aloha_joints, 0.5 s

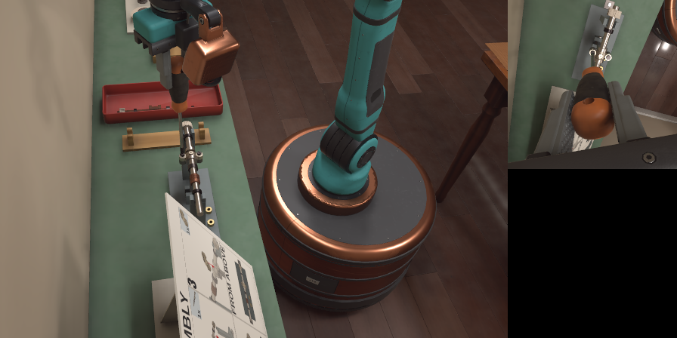R joints -20 4 72 0 104 -90, 633 208 1181, 0 0 -100, -94 -34 0, 31. Camera 783 827 1684, -29 -59 -75, -93 36 8
[-0.349, 0.068, 1.257, -0.001, 1.816, -1.574, 0.28]

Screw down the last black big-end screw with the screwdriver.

[-0.350, 0.065, 1.269, 0.000, 1.807, -1.572, 0.00]
